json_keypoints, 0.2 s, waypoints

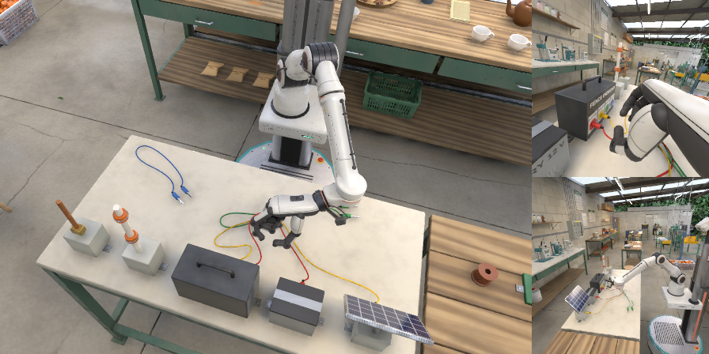R 789 89 965, 53 -30 -80, 0 -94 35, 12, tips 24 43 155, 24 91 157, 9 62 104, -14 58 89, -30 56 81. Base. Camera 1320 202 1985, -60 -14 -79, -26 97 3
{"arm": {"points": [726.0, 124.3, 1061.1, 789.0, 103.6, 959.8, 789.1, 73.6, 971.1], "thumb": [23.5, 43.0, 154.7], "index": [24.4, 91.0, 156.7], "middle": [9.1, 61.8, 103.9], "ring": [-14.0, 58.2, 89.0], "little": [-30.5, 56.0, 81.0]}, "base": [0.0, 0.0, 0.000]}

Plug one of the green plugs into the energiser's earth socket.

{"arm": {"points": [684.4, 126.8, 1078.8, 755.8, 114.7, 981.8, 758.8, 84.7, 993.1], "thumb": [23.6, 43.2, 154.7], "index": [24.5, 91.3, 155.9], "middle": [9.1, 61.7, 105.2], "ring": [-14.0, 58.0, 91.5], "little": [-30.1, 55.7, 83.0]}, "base": [0.1, 0.0, 0.000]}
